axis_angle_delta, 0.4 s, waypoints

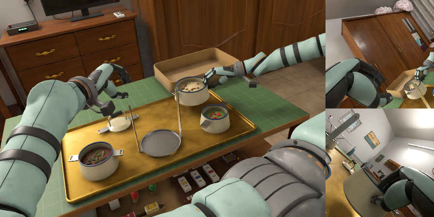R 652 -123 97, 36 52 -77, 44 63 64, 3, tips 12 34 103, 17 51 105, 3 49 105. L 470 258 316, 28 -61 -74, -64 46 -62, 23, tips 13 -22 104, 18 -58 105, 3 -57 105. Camera -50 408 600, 75 -35 -56, -48 -87 -11

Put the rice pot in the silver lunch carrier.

right position: -2.8 6.4 15.0; rotation: 0.10 -0.05 -0.99 8.4; gripper: 0.0; thumb: 0.2 1.6 -0.7; index: 0.0 -1.0 -0.4; middle: 0.0 -0.6 -0.3
left position: 0.0 0.0 0.0; gripper: 2.3; thumb: 0.0 0.0 0.0; index: 0.0 -0.1 0.0; middle: 0.0 0.0 -0.1
